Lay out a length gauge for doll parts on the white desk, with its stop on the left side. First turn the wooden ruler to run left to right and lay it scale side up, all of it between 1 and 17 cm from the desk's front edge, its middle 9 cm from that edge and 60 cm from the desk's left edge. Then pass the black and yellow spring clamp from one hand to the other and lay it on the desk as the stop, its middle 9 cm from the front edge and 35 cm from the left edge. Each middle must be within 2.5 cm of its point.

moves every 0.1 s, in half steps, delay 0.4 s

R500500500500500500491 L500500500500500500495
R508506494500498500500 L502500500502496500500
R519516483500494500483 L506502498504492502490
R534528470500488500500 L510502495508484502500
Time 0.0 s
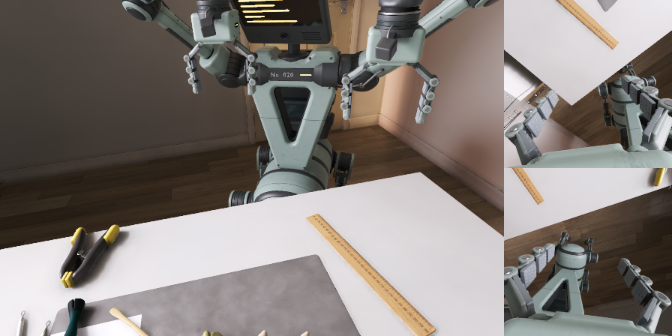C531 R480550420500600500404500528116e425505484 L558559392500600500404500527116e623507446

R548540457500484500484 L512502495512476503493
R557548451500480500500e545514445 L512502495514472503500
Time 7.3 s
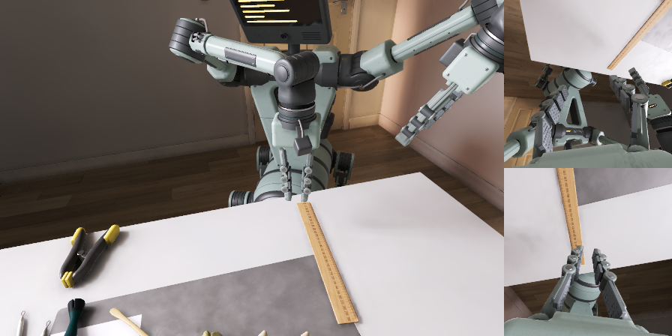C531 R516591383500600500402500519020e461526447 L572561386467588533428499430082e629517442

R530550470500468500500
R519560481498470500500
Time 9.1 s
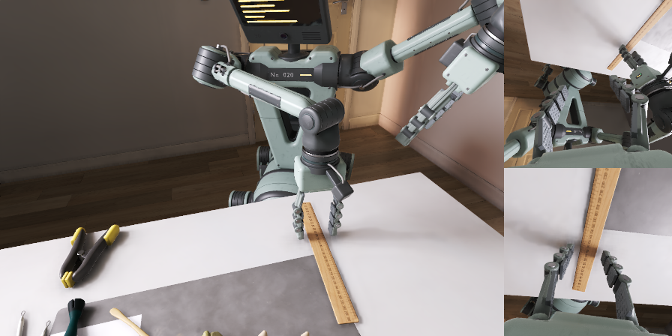C531 R526609374500600500401500489056e473541441 L572561386467588533428500430082e629517442

R500500500
hold
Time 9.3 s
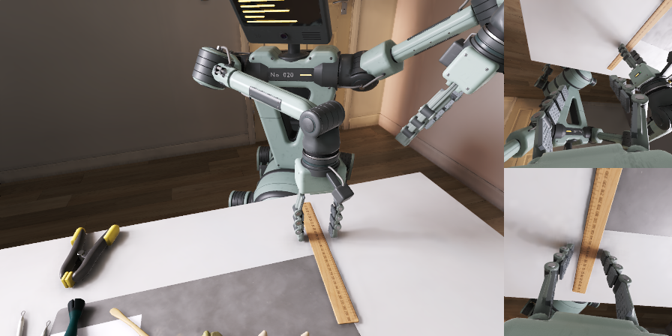C531 R526610374500600500401500489056e473541440 L572561386467588533428500430082e629517442

hold
hold
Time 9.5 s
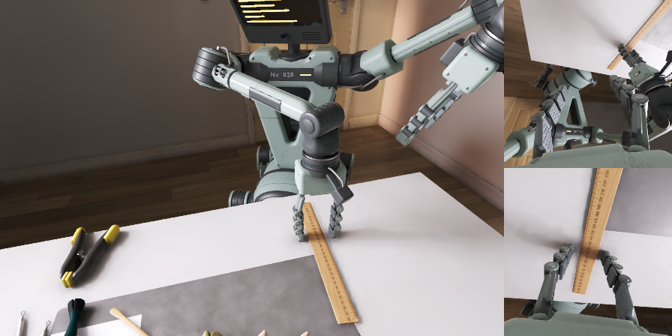C531 R526611374500600499401500489056e473542440 L572561386467588533428499430082e629517442

hold
hold
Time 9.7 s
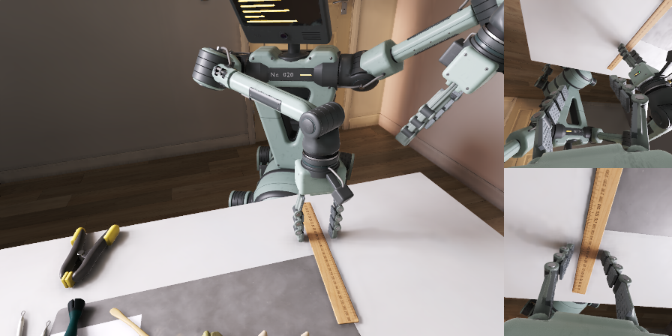C531 R526611374500600500401500489056e473542440 L572561386467588533428500430082e629517442

R500498500500500500490
R500498500500500500490
R500498500500500500464
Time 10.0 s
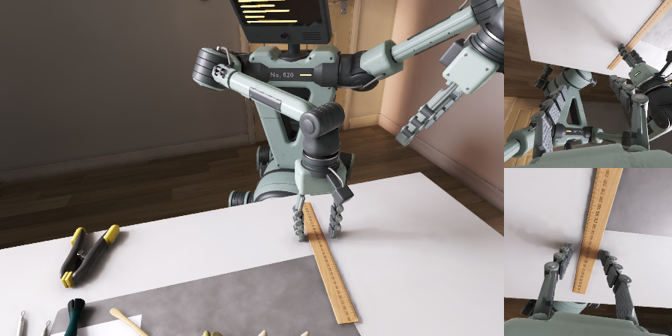C531 R526611374500600500401500489056e473542440 L572561386467588533428500430082e629517442

hold
hold
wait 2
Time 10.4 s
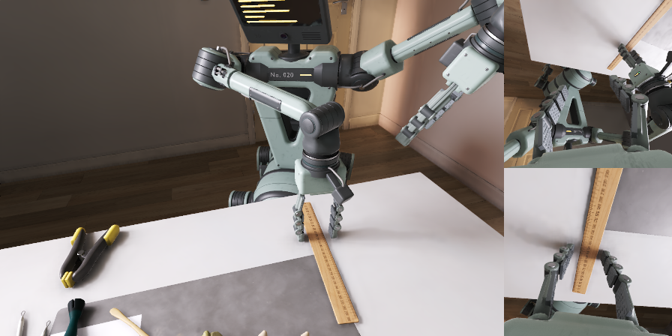C531 R526610374500600500401500489056e473542440 L572561386467588533428500430082e629517442

hold
hold
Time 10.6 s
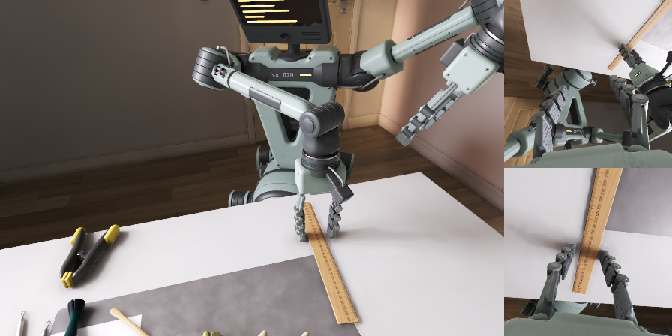C531 R526610374500600500401500489046e473542440 L572561386467588533428500430082e629517442

R500498500
R500486500
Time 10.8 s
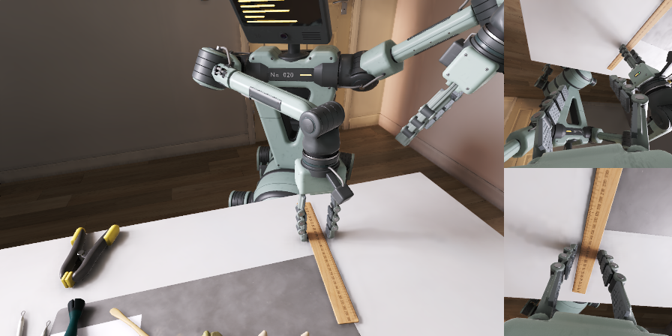C531 R526610374500600500401500489039e473542440 L572561386467588533428500430082e629517442

R500472500
R500458500
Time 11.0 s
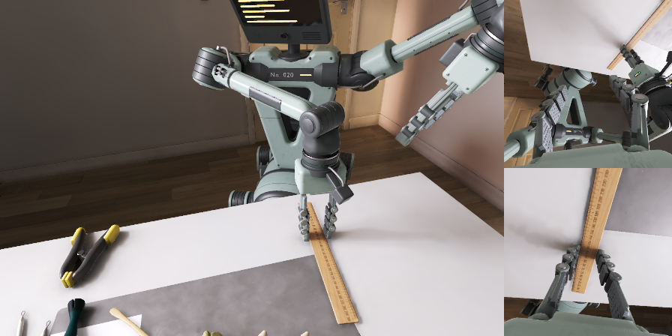C531 R526610374500600500401500489033e473542440 L572561386467588533428500430082e629517442

R500452500
R500458500
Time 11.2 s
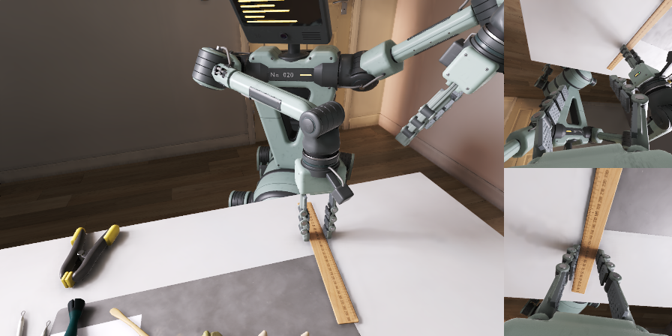C531 R526610374500600500401500489033e473542440 L572561386467588533428500430082e629517442

R500470500
R500484500
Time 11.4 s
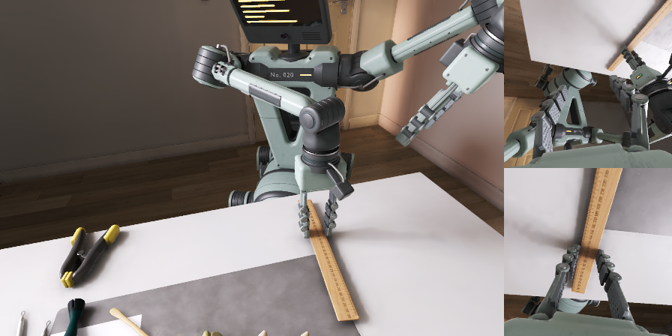C531 R526607374500600500401500489033e473540441 L572561386467588533428500430082e629517442

hold
hold
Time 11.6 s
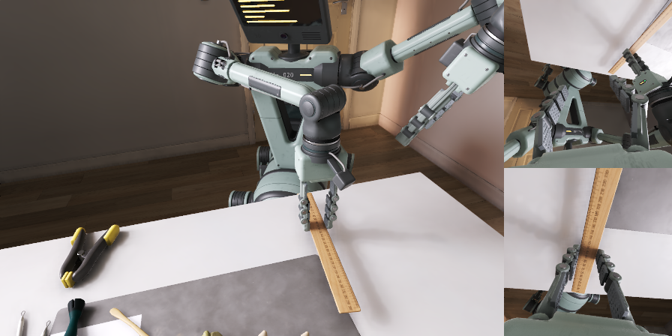C531 R526602374500600500401500489033e473538441 L572561386467588533428500430082e629517442

hold
hold
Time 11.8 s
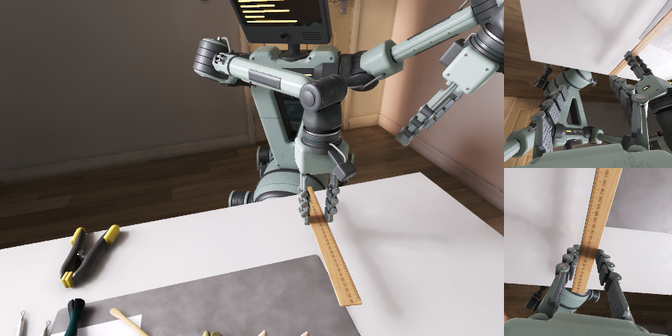C531 R526598374500600500401500489033e474537442 L572561386467588533428500430082e629517442

R492494506500508500500
R483488515500516500500
R473484522500524500500
R465482524502530500500
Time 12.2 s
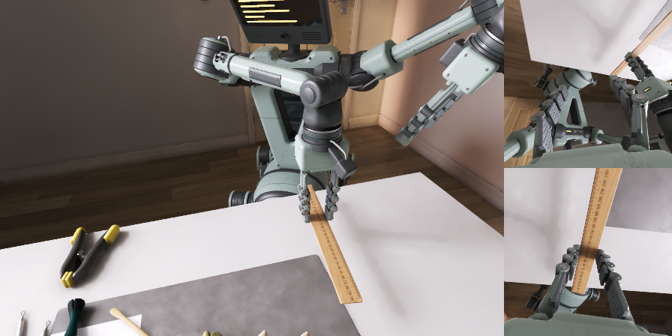C531 R526598374500600500401500489033e474537442 L572561386467588533428500430082e629517442

R459486520502534500500
R453490517500536500500
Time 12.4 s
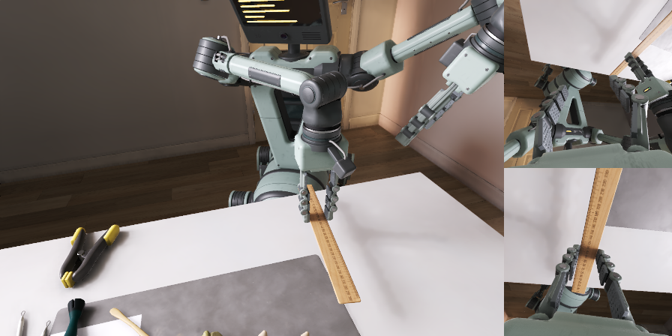C531 R525597375500600500400500491033e473536442 L572561386467588533428500430082e629517442

R449492513500538500500e457478517
R448496509502538500500e463482516
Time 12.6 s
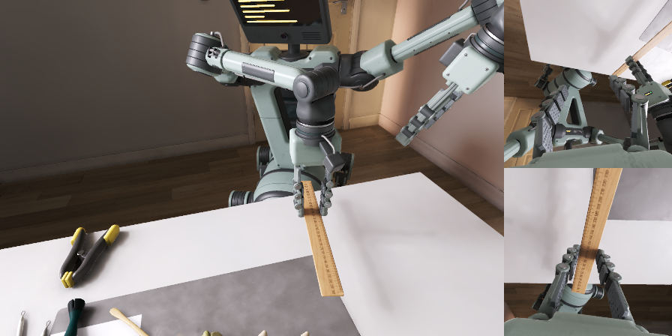C531 R523596377500600499400500500033e469533443 L572561386467588533428500430082e629517442

R448500503502538500500e465488514
R446504499500536500500
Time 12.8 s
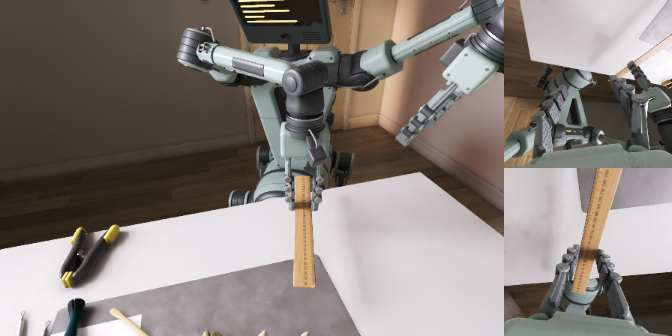C531 R519594379500600500400500510033e463531445 L572561386467588533428500430082e629517442

R446506497500536500500
R448506497500538500500
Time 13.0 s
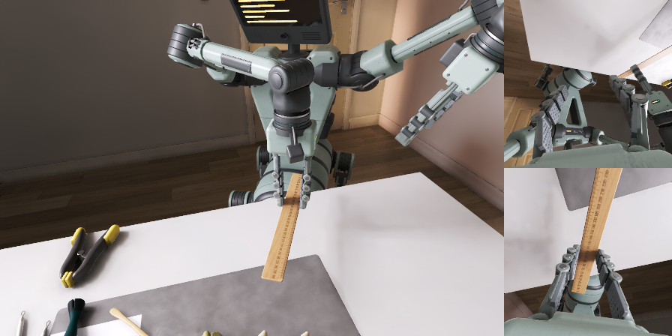C531 R512593381500600499404500527033e458528447 L572561386467588533428500430082e629517442

R448508495500538502500
R447510493500536502500
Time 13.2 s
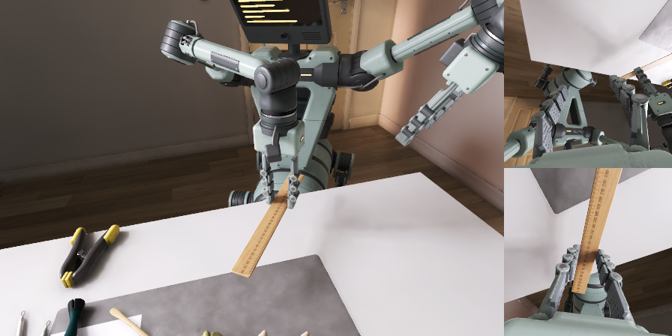C531 R507593381500600500409500541033e454527448 L572561386467588533428499430082e629517442

R449510491500536500500
R449512493500538500500
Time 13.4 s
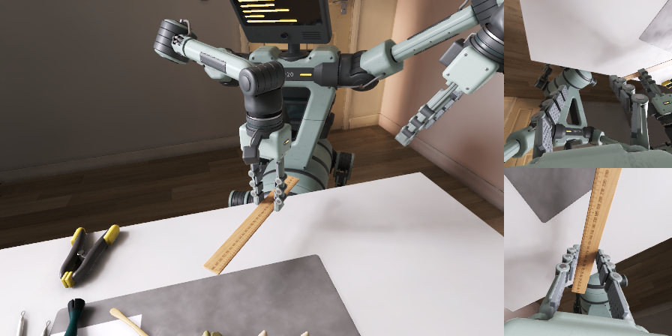C531 R501594381500600500416500554033e450527450 L572561386467588533428499430082e629517442

R449516493500538500500
R449520493500536500500e483500509
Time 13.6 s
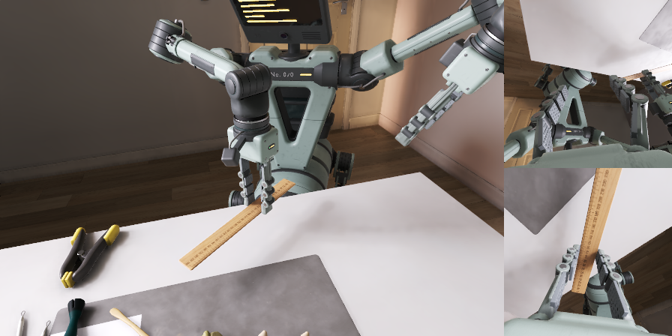C531 R495595381500600500424500566033e447527451 L572561386467588533428500430082e629517442

R453524493500536500500
R458526495498536502500
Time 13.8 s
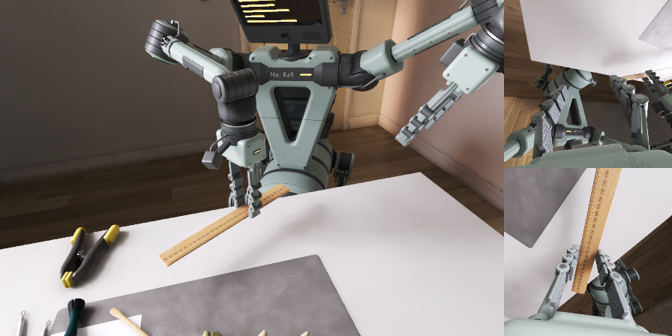C531 R489596380500600500434500575033e444527452 L572561386467588533428500430082e629517442

R466534496500532502500
R478538497500526500500
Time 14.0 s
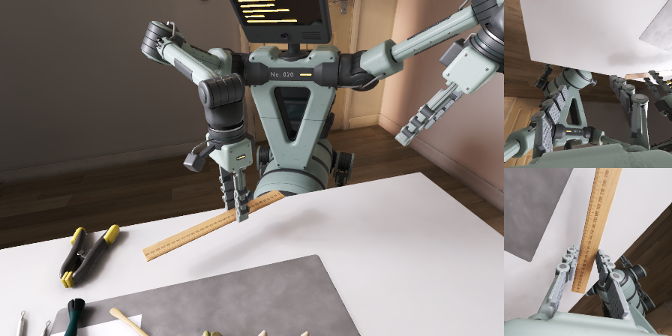C531 R483598379500600500446500584033e441528452 L572561386467588533428499430082e629517442

R488536499500516500500
R496530498
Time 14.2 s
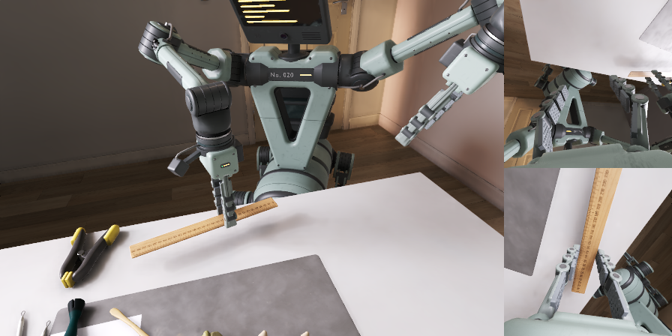C531 R478600378500600500458500591033e440528453 L572561386467588533428500430082e629517442

R500516500
hold
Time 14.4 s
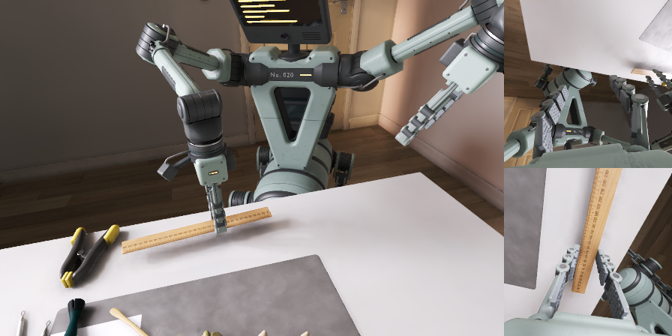C531 R474604378500600500470500596033e438529453 L572561386467588533428499430082e629517442

hold
hold
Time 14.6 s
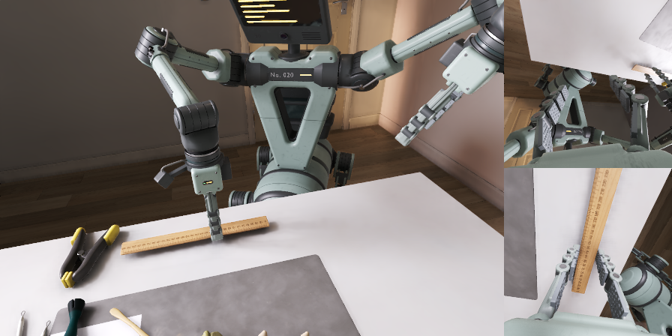C531 R473608377500600500477500597033e437531453 L572561386467588533428500430082e629517442

R500500500500500500514
hold
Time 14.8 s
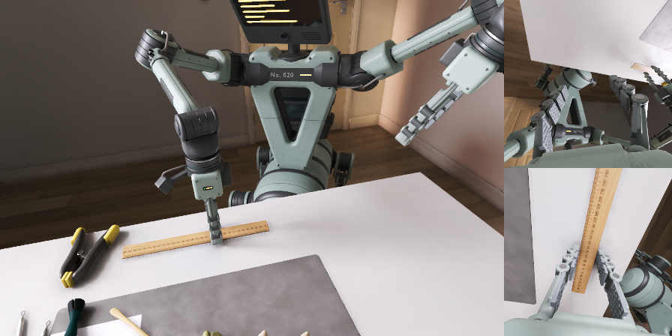C531 R473610377500600500477500597033e437532453 L572561386467588533428500430082e629517442

hold
hold
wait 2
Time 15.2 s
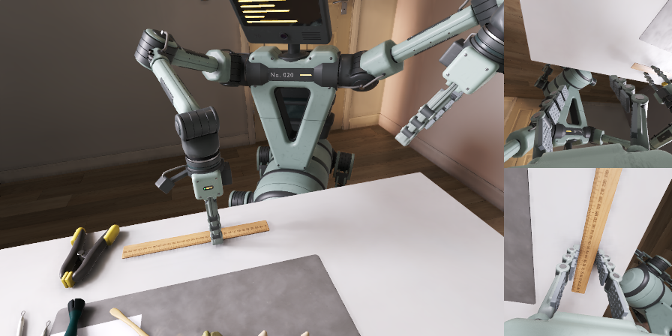C531 R473610377500600500477500597033e437532453 L572561386467588533428500430082e629517442

R500496500
R500482500500498500500
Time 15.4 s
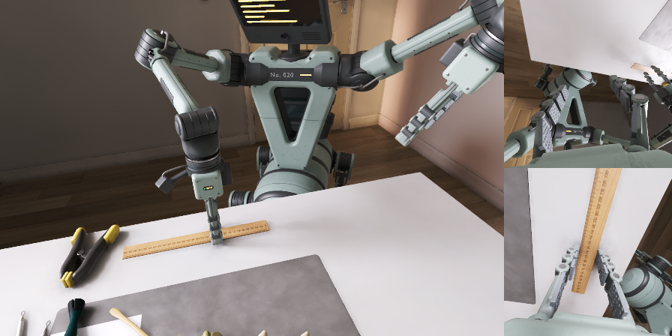C531 R473610377500600500477500597037e437532453 L572561386467588533428500430082e629517442

R498464498498494502500
R496446498494484504500
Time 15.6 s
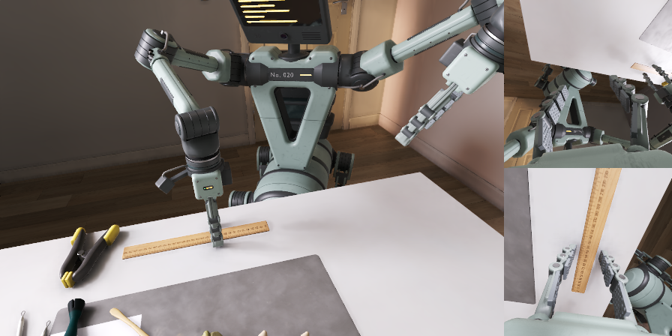C531 R473610378500600500477500597047e437532453 L572561386467588533428500430082e629517442

R490438499492474506500
R476438501492470508500
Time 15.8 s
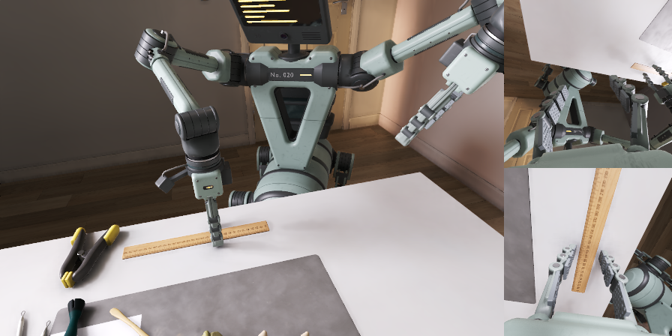C531 R473609378500600500477500597047e437532453 L572561386467588533428500430082e629517442

R462444500492468508500e484470527
R446456499490468509500
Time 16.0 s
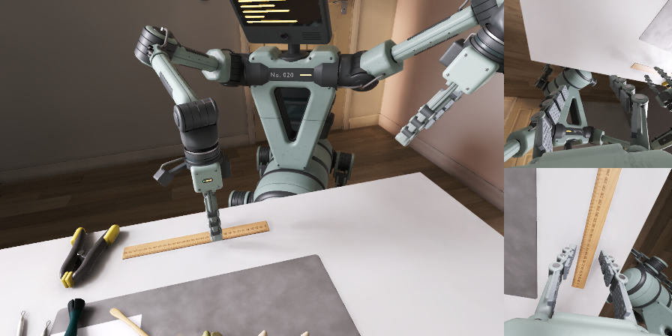C531 R472605377499600499474501596047e437530454 L572561386467588533428500430082e629517442

R436468502491468511500
R430480500491466511500
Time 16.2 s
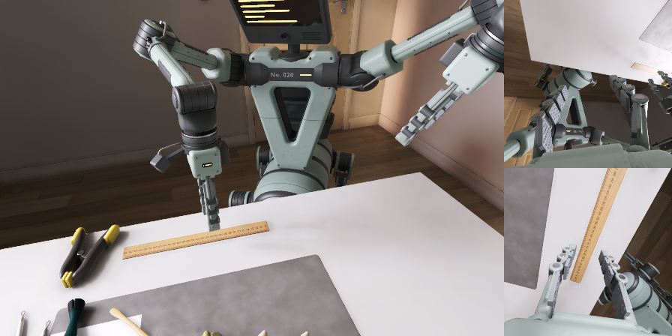C531 R471599377497600496466503594047e436527456 L572561386467588533428500430082e629517442

R430488500490466509500
R428496500490468509500
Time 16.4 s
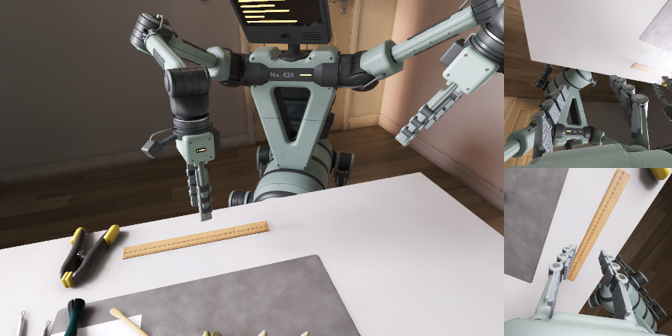C531 R466592377494599491452505587047e435524459 L572561386467588533428500430082e629517442

R428500500490468509500e458504537
R428500502491468511500
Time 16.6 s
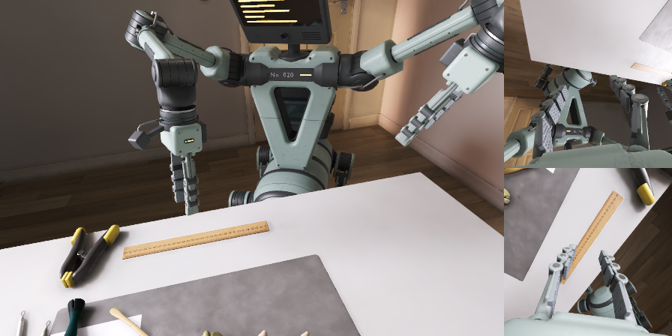C531 R458589377491599486441506580047e430522462 L572561386467588533428500430082e629517442

R428500502491468511500
R428502500490468509500
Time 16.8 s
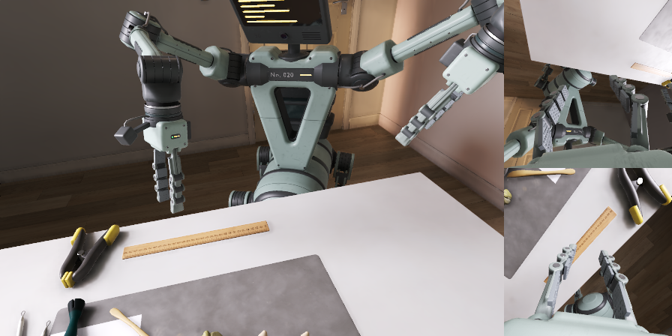C531 R451588377490598481431507572047e425522466 L572561386467588533428500430082e629517442

R428504500490468509500
R428510500491468511500
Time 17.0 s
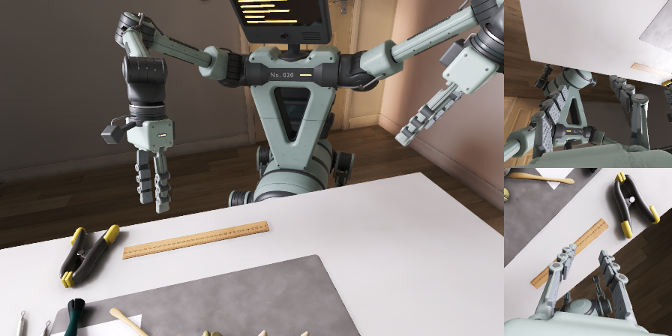C531 R442588377490597476422507562047e420523470 L572561386467588534428500430082e629517442

R430516500491468511500
R442528501492468508500
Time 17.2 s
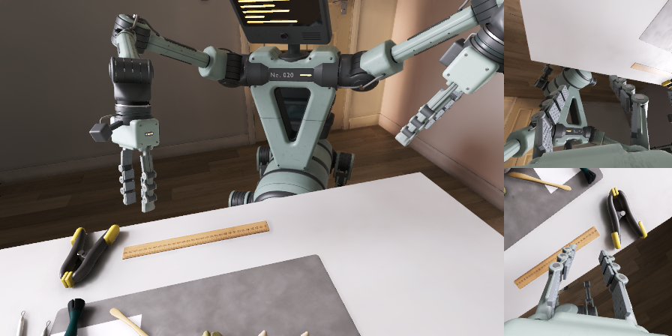C531 R434588378489595472415506552047e415524475 L572561386467588533428499430082e629517442

R456538501492472506500e473524526
R476540499494482506500
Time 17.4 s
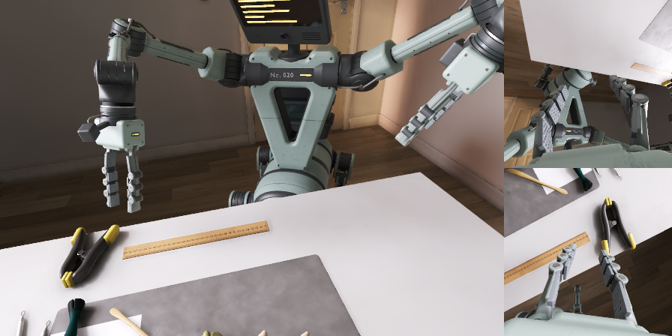C531 R426588378490594467409505540047e410527479 L572561386467588533428499430082e629517442

R492536500498492504500
R500520500
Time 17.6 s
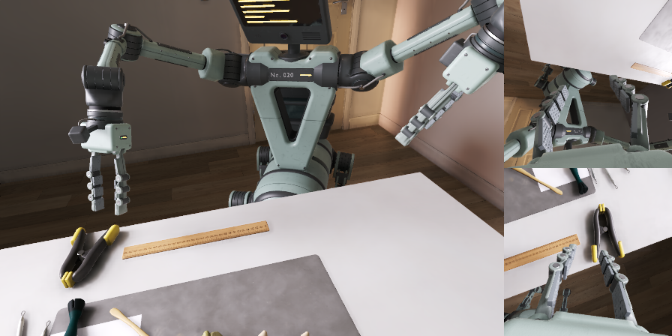C531 R419591378491592462404502529047e406530483 L572561386467588533428499430082e629517442

R500506500500500500500
hold
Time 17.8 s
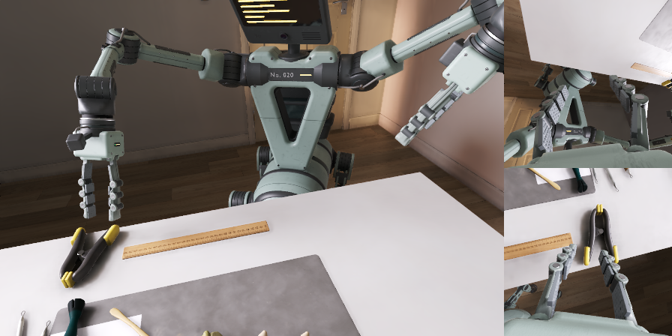C531 R415595378493591459402501519047e403533486 L572561386467588533428499430082e629517442

hold
R500512500
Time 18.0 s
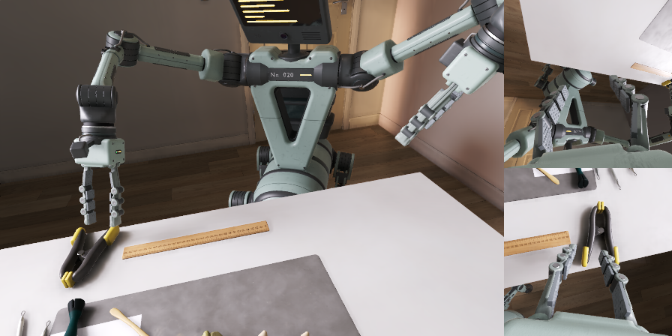C531 R414599378493591459401500517047e402534486 L572561386467588533428499430082e629517442

R500526500500502500500
R498538500
R500540500
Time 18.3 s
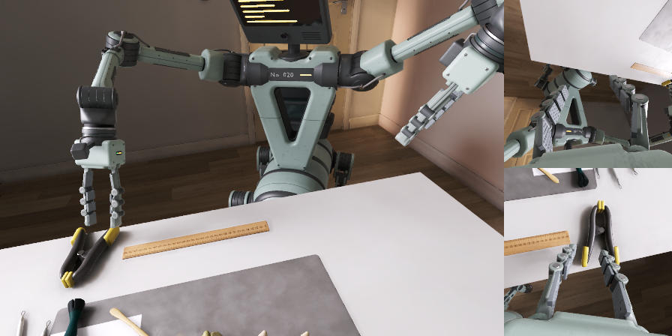C531 R414599378493591458401500517047e402535486 L572561386467588533428500430082e629517442

R500534500
R500524500
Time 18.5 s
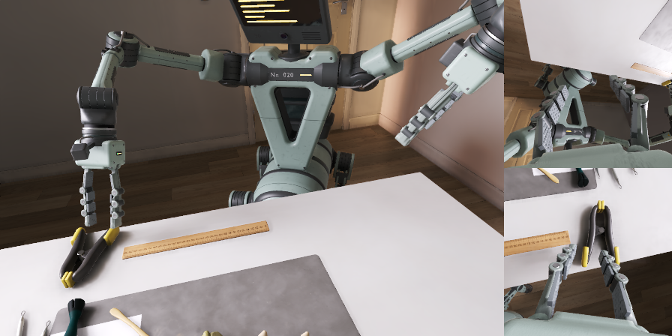C531 R414600378493591458401500517047e402535486 L572561386467588533428500430082e629517442

hold
R498502500
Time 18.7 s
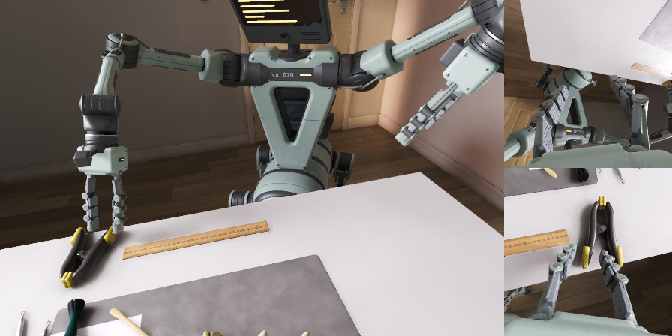C531 R414604378492591459402500518047e401537485 L572561386467588533428500430082e629517442

hold
hold
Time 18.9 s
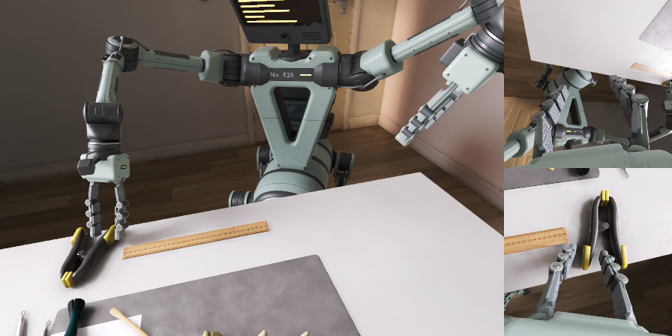C531 R414608377492591459402500518047e401538485 L572561386467588533428500430082e629517442

R500500500500500500460
hold
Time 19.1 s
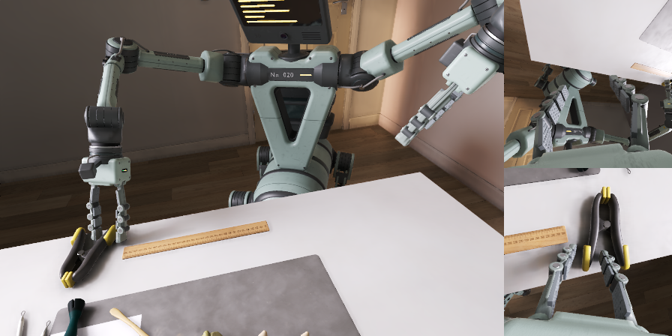C531 R414609378492591459402500518047e401539485 L572561386467588533428500430082e629517442

hold
hold
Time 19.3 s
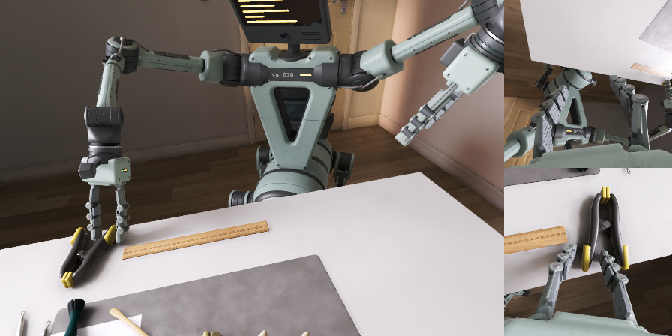C531 R414609378492591459402500518047e401539485 L572561386467588533428500430082e629517442

hold
hold
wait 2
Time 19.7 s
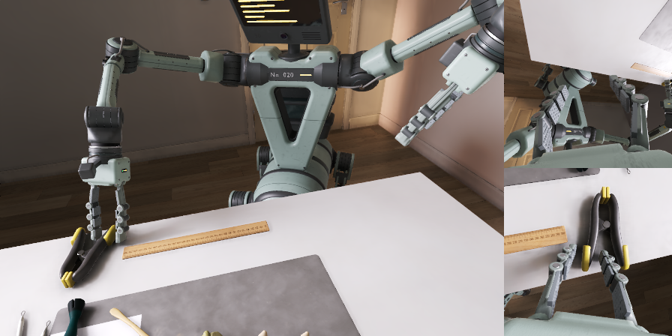C531 R414609378492591459402500518046e401539485 L572561386467588533428500430082e629517442

hold
hold
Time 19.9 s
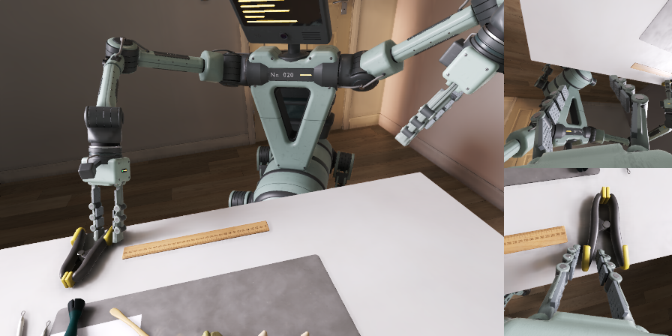C531 R414609378492591459402500518026e401539485 L572561386467588533428500430082e629517442

R500498500
R500486500
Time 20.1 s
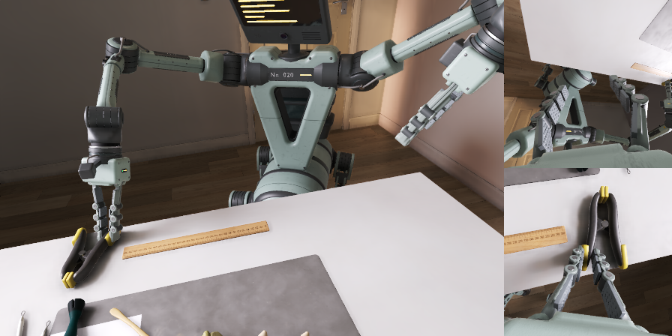C531 R414609378492591459402500518015e401539485 L572561386467588533428500430082e629517442

R500472500
R500456500
R502448500
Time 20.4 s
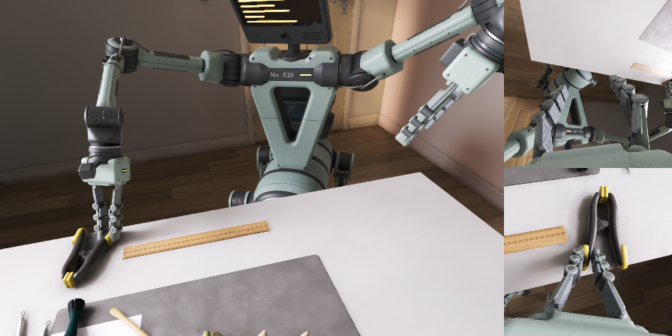C531 R414609378492591459402500518015e401539485 L572561386467588533428500430082e629517442

R502456500
R500470500e504484504
